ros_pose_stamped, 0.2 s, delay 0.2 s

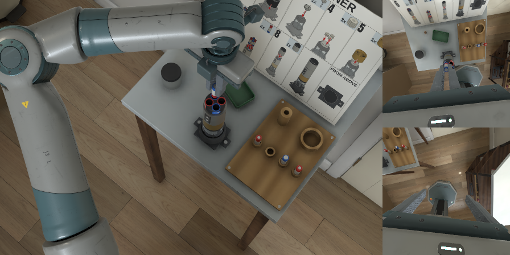R 398 -20 330, 0 0 -100, 0 -100 0, 128. L 464 486 249, 0 1 -100, 35 -94 0, 13. Camera 202 125 1253, 16 29 -94, 87 -50 -1
right_pose: {position: {x: 0.3982, y: -0.0204, z: 0.3300}, orientation: {x: 1.000, y: 0.000, z: -0.001, w: 0.001}}
right_gripper: {position: 0.1280}
left_pose: {position: {x: 0.4643, y: 0.4861, z: 0.2489}, orientation: {x: -0.985, y: -0.175, z: -0.002, w: 0.002}}
left_gripper: {position: 0.0127}

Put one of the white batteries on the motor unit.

right_pose: {position: {x: 0.3982, y: -0.0204, z: 0.3300}, orientation: {x: 1.000, y: 0.000, z: -0.001, w: 0.000}}
left_pose: {position: {x: 0.4648, y: 0.4861, z: 0.2371}, orientation: {x: -0.985, y: -0.175, z: -0.002, w: 0.002}}
left_gripper: {position: 0.0000}
